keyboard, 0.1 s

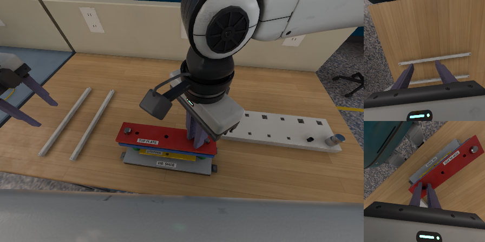R 33 313 157, 0 100 0, -56 0 83, 17. L -449 361 276, 0 100 0, 14 0 99, 73. Camera 449, 0 83 56, 100 0 0

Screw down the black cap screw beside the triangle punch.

R> a1 s1 x9
